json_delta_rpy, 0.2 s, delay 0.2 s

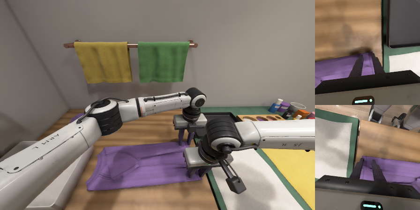R 367 -98 799, 9 2 -100, -25 97 0, 34. L 504 -59 799, 0 0 -100, 25 -97 0, 32. Base. Head 10 35. Camera 157 15 1256, 81 14 -57, 18 -98 0

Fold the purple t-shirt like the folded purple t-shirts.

{"right": {"position": {"x": -0.2, "y": 0.4, "z": -2.7}, "grip": 0.24}, "left": {"position": {"x": -0.1, "y": -0.2, "z": -2.1}}}
